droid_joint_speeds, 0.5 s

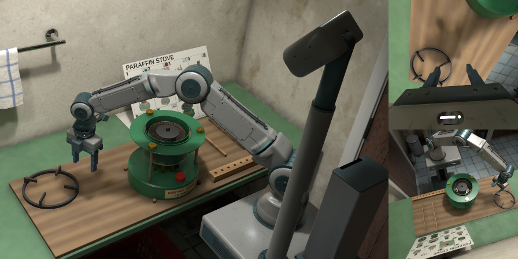R joints -31 54 17 68 -15 60 115, 558 412 152, 0 0 -100, -92 -40 0, 64. Torso joints 575. Base. Camera -630 977 1253, 62 -53 -58, -58 -81 12

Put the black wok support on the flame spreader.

[-0.08, 0.45, 0.08, -0.52, -0.15, 0.10, -0.64, 0.42, 0.000, 0.000, 0.000, 0.000]
